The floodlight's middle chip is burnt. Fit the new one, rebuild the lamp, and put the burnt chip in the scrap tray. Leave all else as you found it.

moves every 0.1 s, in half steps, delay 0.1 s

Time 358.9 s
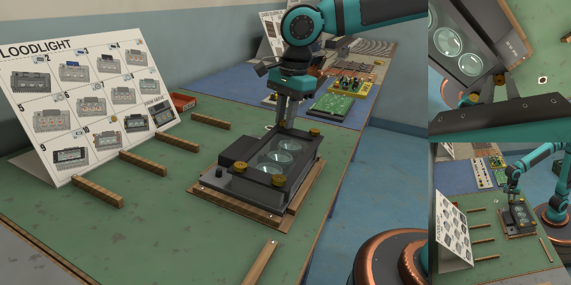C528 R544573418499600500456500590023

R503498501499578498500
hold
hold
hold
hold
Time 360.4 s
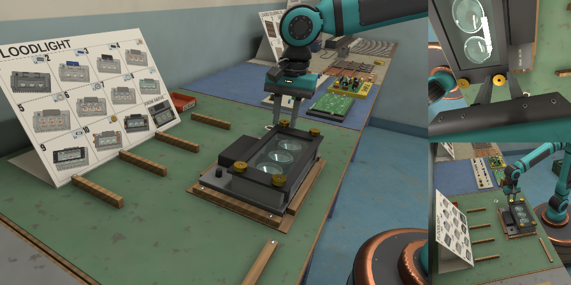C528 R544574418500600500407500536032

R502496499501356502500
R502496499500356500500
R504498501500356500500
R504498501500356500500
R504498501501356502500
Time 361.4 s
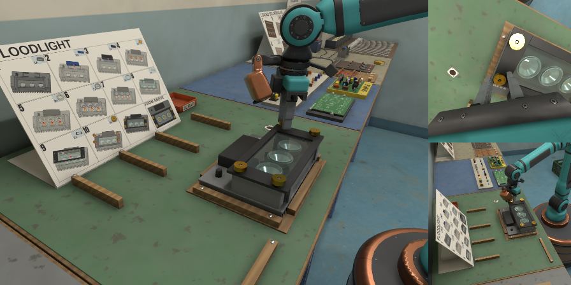C528 R544573418500600500515500401032

R503498501498356501500
R503496501500356500500
R504496501500356500500
R504496499500356500500
R502498499500356500500
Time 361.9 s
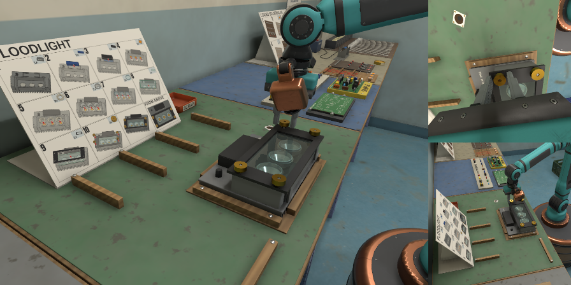C528 R544573418500600500596500473032

R502498499500356500500
R502498499500356500500
R502498499500354500500
R502496499500356500500
R502496499500388500500
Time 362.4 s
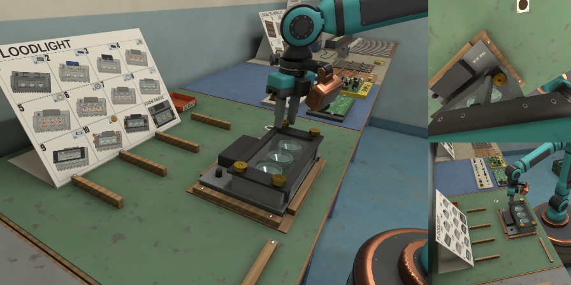C528 R544573418500600500571500570032

R504496499500434500500
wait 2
R503498501
hold
R503498501500502500468
R502498499500508500500
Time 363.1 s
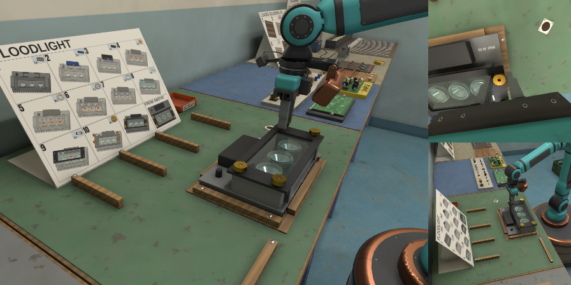C528 R544573418500600500549500587032

R502498499500524500500
R502498499500564500500
R502498499500604500500
R502498499500632500500
R502498499500642500500
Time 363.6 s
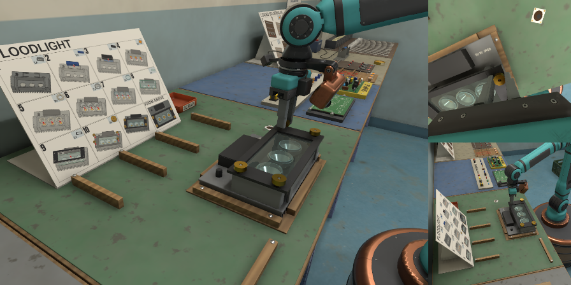C528 R544573418500600500572500569023

R502498499500644500500
R502498499500644500500
R502498499500644500500
R502498499500644500500
R502498499500644500500
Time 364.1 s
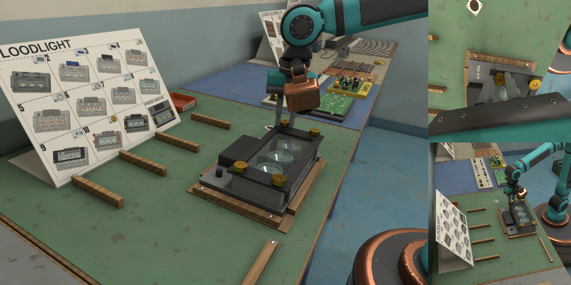C528 R544573418500600500596500473023

R502498499500644500500
R502498499500644500500
R502498499500644500500
R502498499500644500500
R502498499500646500500
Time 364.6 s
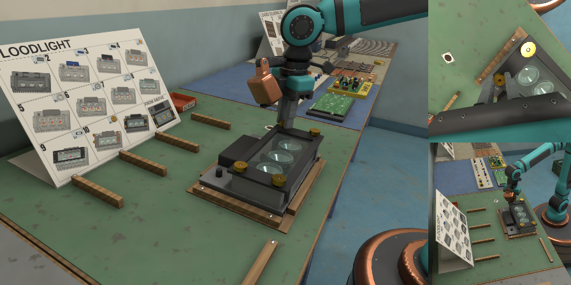C528 R544573418500600500526500403023

R502498499500646500500
R502498499500644500500
R502498499500644500500
R502498499500644500500
R502498499500644500500
